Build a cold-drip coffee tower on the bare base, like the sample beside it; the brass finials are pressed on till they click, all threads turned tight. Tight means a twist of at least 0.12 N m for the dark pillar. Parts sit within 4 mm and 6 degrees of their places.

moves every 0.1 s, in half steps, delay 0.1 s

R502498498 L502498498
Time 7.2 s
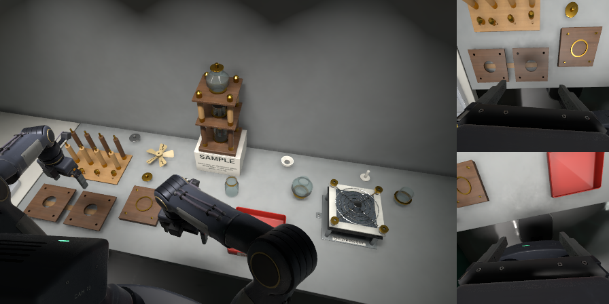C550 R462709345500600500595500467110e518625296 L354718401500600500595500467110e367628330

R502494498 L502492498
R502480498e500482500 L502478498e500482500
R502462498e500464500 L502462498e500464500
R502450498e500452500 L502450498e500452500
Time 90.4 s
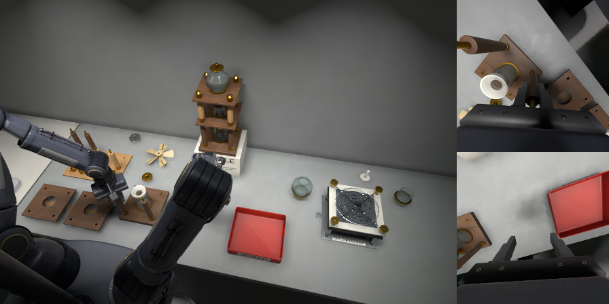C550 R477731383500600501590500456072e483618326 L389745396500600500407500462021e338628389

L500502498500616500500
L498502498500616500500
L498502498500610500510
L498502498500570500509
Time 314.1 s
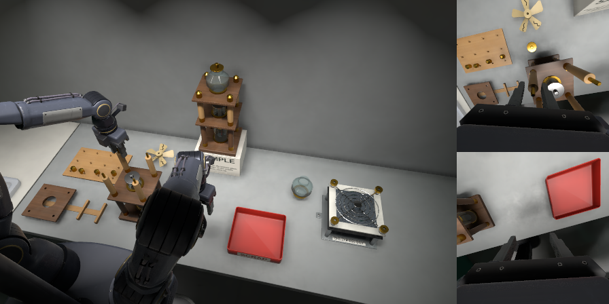C550 R470713370500600500591500459070e472610305 L396704424500600501588500452034e347615370

L469452499500482500500
L438510499500464500514
L410534500500446500500
L397530498500438500504
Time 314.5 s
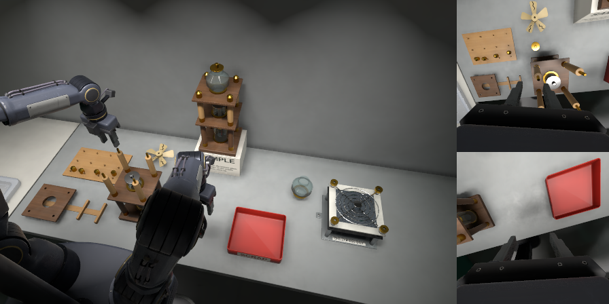C550 R470713370500600500591500459070e472610305 L390693424500600501593500463048e342612365

L401540497500440500500
L407558498500446500500
L414570499500448500500
L416572500500450500505
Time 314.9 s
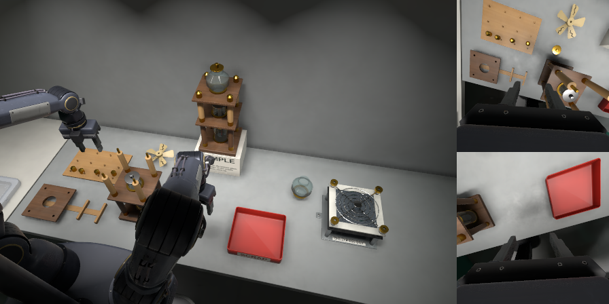C550 R470713370500600500591500459070e472610305 L370702424500600501600500504052e335611361

L418574498500450500500
L418572498500450500500
L418572498500450500500
L416574500500450500505
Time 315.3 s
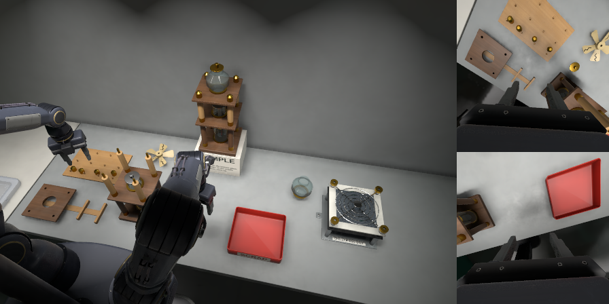C550 R470713370500600500591500459070e472610305 L353718424500600500592500539057e333612364

L418572500500452500500
L418572498500452500500
L420570497500450500500
L420570499500450502505
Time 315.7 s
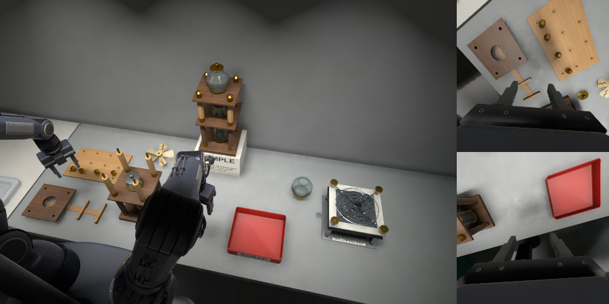C550 R470713370500600500591500459070e472610305 L336733424500600500572500569062e331617371

L418572500500450502500
L420570499502452500500
L424566499502456500500
L432560499500460500503
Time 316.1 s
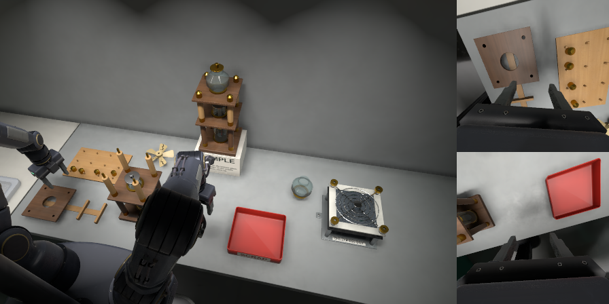C550 R470713370500600500591500459070e472610305 L319748424500600500544500590067e328624381

L452542498500472502500
L471524498500482502500
L487510497
hold
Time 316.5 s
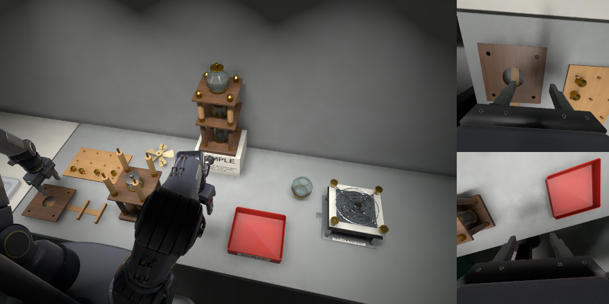C550 R470713370500600500591500459070e472610305 L309758423500600499523501597070e324631388

L502498498502500500500
hold
hold
hold
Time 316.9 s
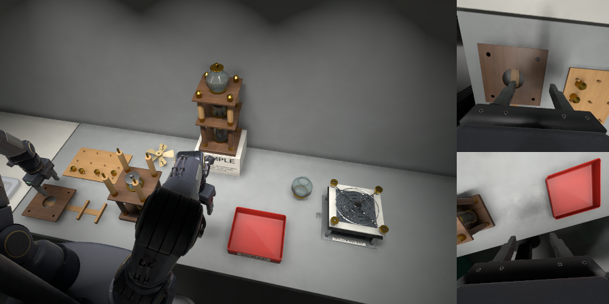C550 R470713370500600500591500459070e472610305 L308759423500600500521500598070e323632388

hold
L502498500
hold
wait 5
L502514500
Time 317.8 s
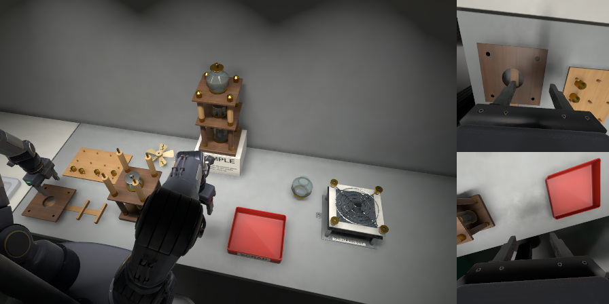C550 R470713370500600500591500459070e472610305 L308759424500600500522500598070e323632388

L504530499
L504538499
L502538500
L502530498
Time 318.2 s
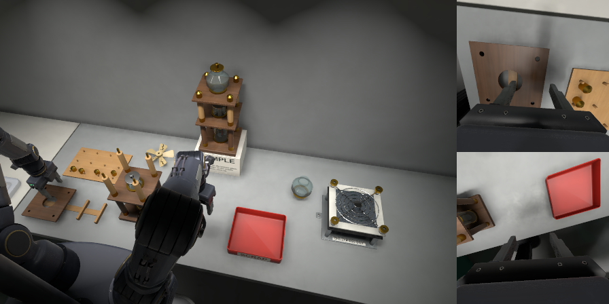C550 R470713370500600500591500459070e472610305 L309765424500600500522500598070e323635391

L500520498500500500500
hold
L500502500
hold
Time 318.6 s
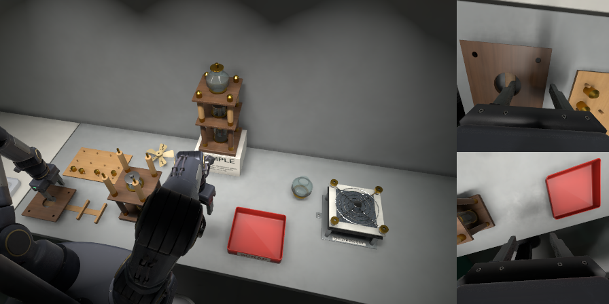C550 R470713370500600500591500459070e472610305 L309769424500600500522500598070e322639394

L500498498500500500460
L500498498500500500460
L500498498500500500460
hold
L502498498500500500460
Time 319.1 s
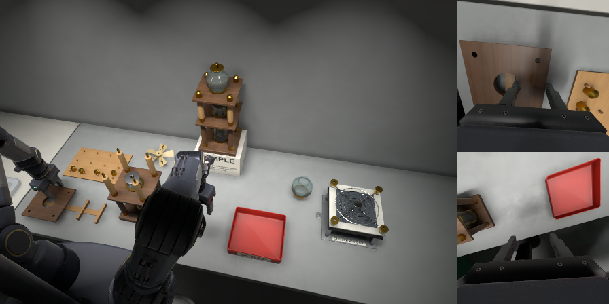C550 R470713370500600500591500459070e472610305 L309769424500600500522500598050e322639394

L502498498500500500490
L500498498500500500490
L500498498500500500490
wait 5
L500478498
L503452497
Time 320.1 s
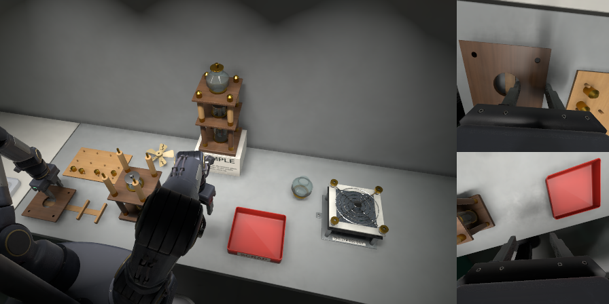C550 R470713370500600500591500459070e472610305 L309769424500600500522500598050e322639394

L522424497
L542408497
L563404496
L577408495
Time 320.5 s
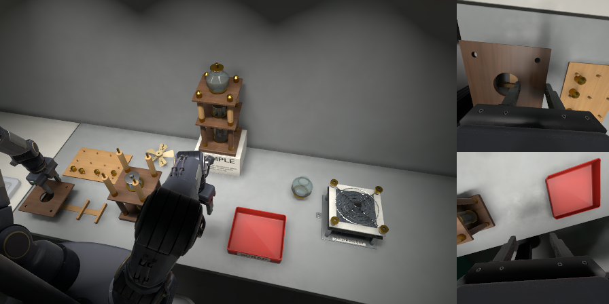C550 R470713370500600500591500459070e472610305 L313755424500600500522500598050e327629386

L581416496
L581416496
L581416496
L583414494
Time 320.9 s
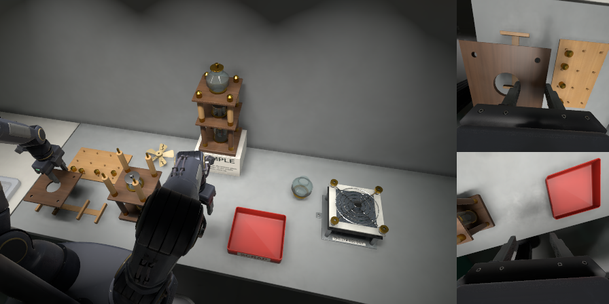C550 R470713370500600500591500459070e472610305 L329737423500600500522500598050e336618374

L581414494
L581414496
L581414496
L581416496
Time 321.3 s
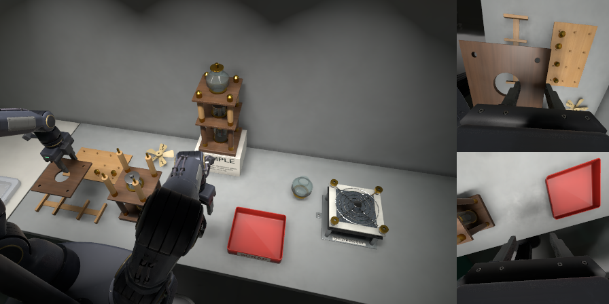C550 R470713370500600500591500459070e472610305 L346719423500600500522500598050e340611362

L583414496
L583418496
L589428495
L599442494
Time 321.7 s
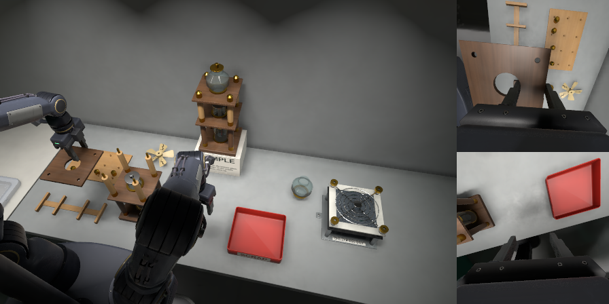C550 R470713370500600500591500459070e472610305 L363702423500600500522500598050e342608356

L607462494
L613476493
L607488494
L593494496
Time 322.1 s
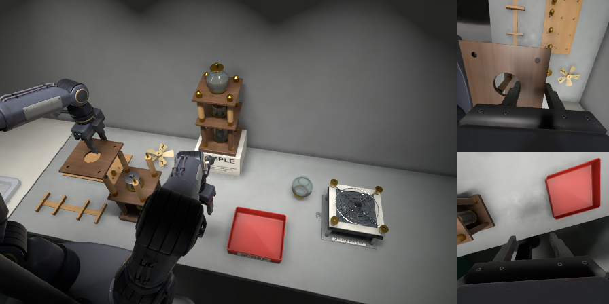C550 R470713370500600500591500459070e472610305 L385693422499600500522500598050e352609356

L565506496
L532516497
L510512498
L500504498
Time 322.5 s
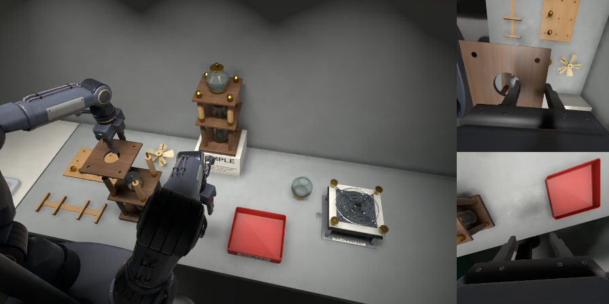C550 R470713370500600500591500459070e472610305 L400694422500600500522500598050e361611358

hold
hold
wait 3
L495498497
hold
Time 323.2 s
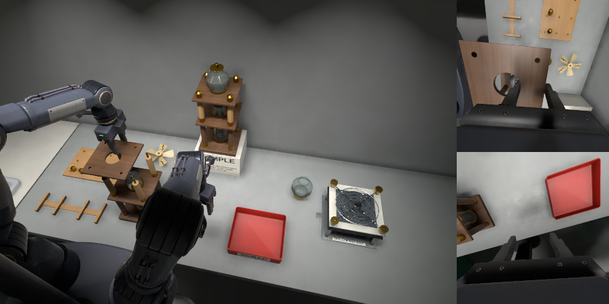C550 R470713370500600500591500459070e472610305 L400695422500600500522500598050e361611358

hold
hold
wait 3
L511500495
L525502492
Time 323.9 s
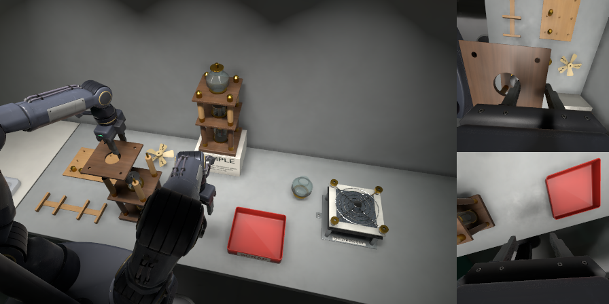C550 R470713370500600500591500459070e472610305 L400695421500600500522500598050e361611358

L539502489
L543502488
L532508489
L515512493
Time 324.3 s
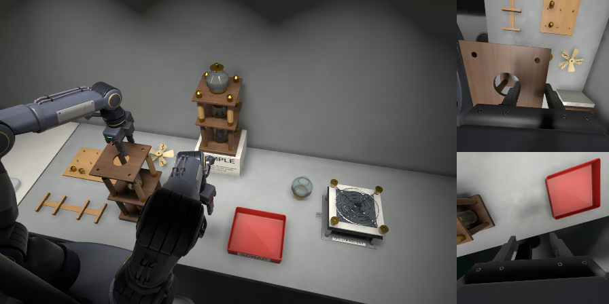C550 R470713370500600500591500459070e472610305 L408696420500600500522500598050e365613359

L503508497
hold
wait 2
L498500498
L498504498
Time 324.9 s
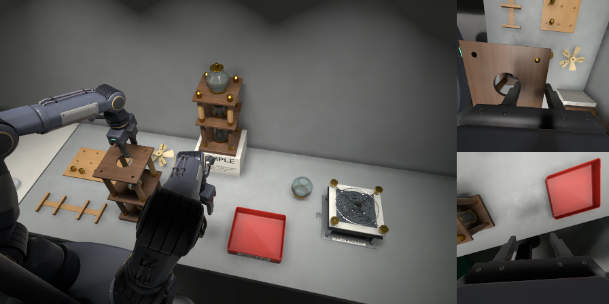C550 R470713370500600500591500459070e472610305 L409698420500600500522500598050e366613359

L498506498
L497508497
L497510497
L497510497
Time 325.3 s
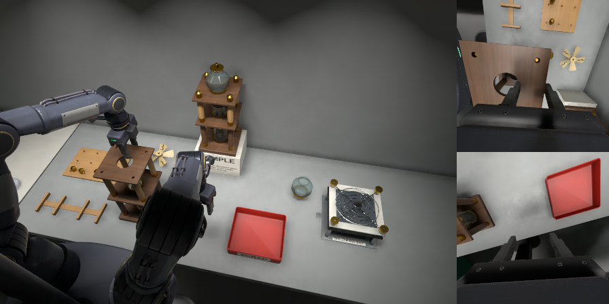C550 R470713370500600500591500459070e472610305 L409699420500600500522500598050e367613359

L498510498
L498510498
L498510498
L500508498
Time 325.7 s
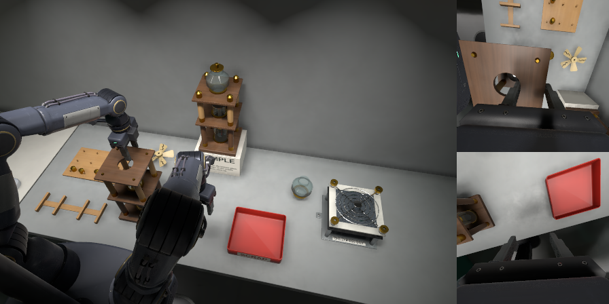C550 R470713370500600500591500459070e472610305 L409702420500600500522500598050e367614360

L500508498
L498508498
L498506498
hold
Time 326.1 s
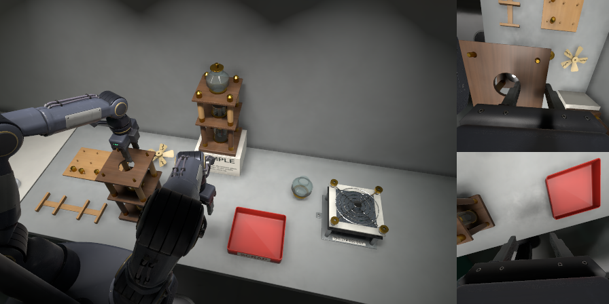C550 R470713370500600500591500459070e472610305 L409704420500600500522500598050e368614360

hold
hold
L498500498500500500520
hold
hold
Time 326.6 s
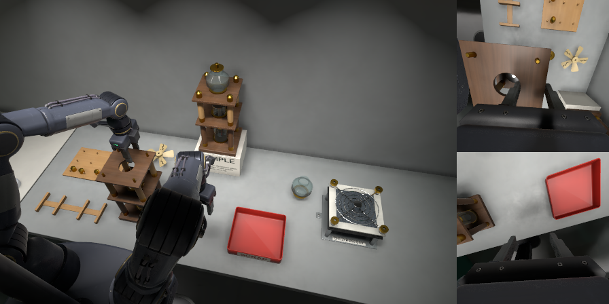C550 R470713370500600500591500459070e472610305 L409704420500600500522500598050e368614361

hold
hold
L497498497
hold
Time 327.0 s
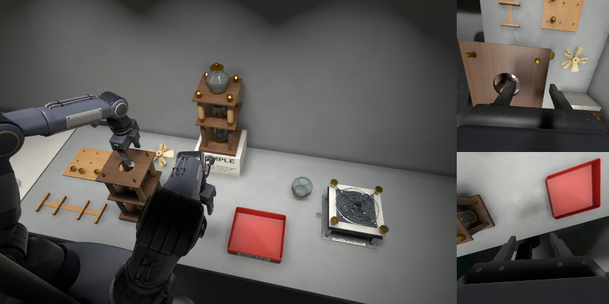C550 R470713370500600500591500459070e472610305 L409704420500600500522500598070e368614361

L498498498
hold
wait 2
L498480498
L498456498500502500497
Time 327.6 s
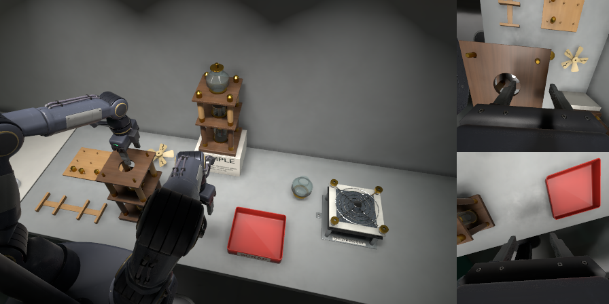C550 R470713370500600500591500459070e472610305 L409704420500600500522501598070e368614361

L494428501500506500500
L485420505500514500500
L458462522500538500500
L433514540500562500474
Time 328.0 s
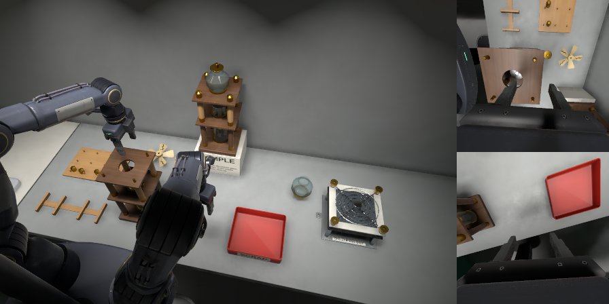C550 R470713370500600500591500459070e472610305 L407691421500600500529500596067e365612359

L419544549500574500500
L423544548500574498484
L431558540500566498500
L438578536500558500496
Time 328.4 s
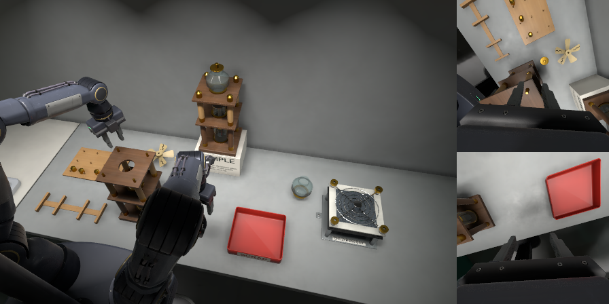C550 R470713370500600500591500459070e472610305 L392699430500600499572500570037e356613365

L444590533502554500500
L446592533502552500500
L447592530500550500500
L449594528500548500500
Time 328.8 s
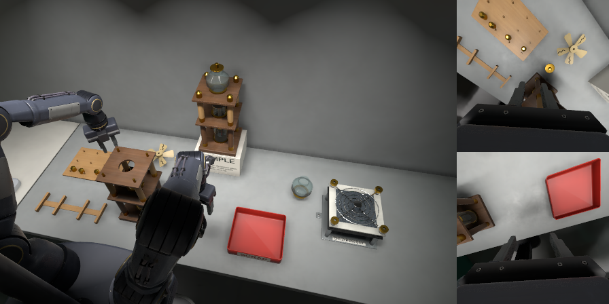C550 R470713370500600500591500459070e472610305 L380718437500600500593500538033e352618375

L455596527502544500500
L460600523502540500500
L462602521502536500500
L466600520500534500500
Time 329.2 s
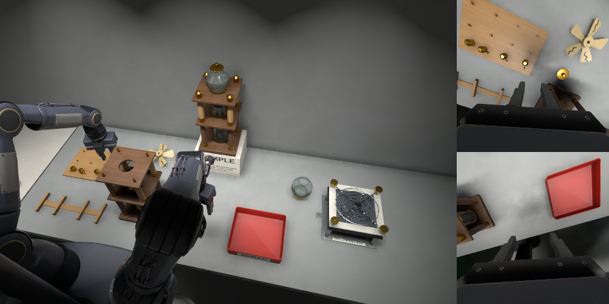C550 R470713370500600500591500459070e472610305 L371738443500600500600500508033e350627386

L467594520500530500500
L473584516502528500500
L478560511502520500500
L487536505502512500500
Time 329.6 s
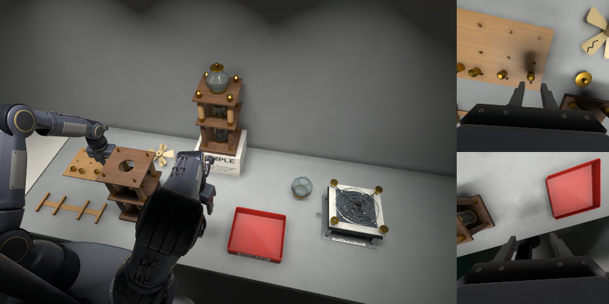C550 R470713370500600500591500459070e472610305 L365757447500600500599500486033e347639397

L494514501
L498504498
hold
hold
hold
